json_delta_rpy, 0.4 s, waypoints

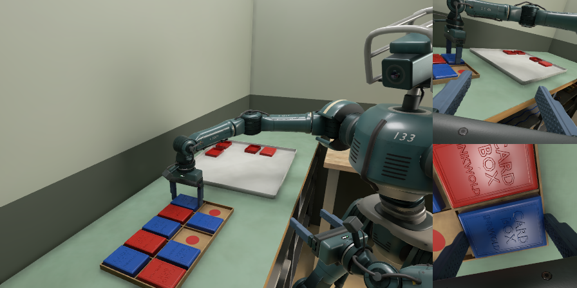R 591 -342 28, 0 0 -100, 67 -74 0, 98. L 381 44 141, 0 -100 1, -100 0 1, 85. Base. Camera 817 484 549, -36 -87 -34, -92 38 0

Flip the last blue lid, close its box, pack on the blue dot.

{"right": {"position": {"x": 0.0, "y": 0.0, "z": -1.0}, "grip": 1.00}, "left": {"position": {"x": 0.1, "y": -0.1, "z": -0.1}}, "base": {"forward": 0.1, "left": 0.0, "turn_left": 0.0}}
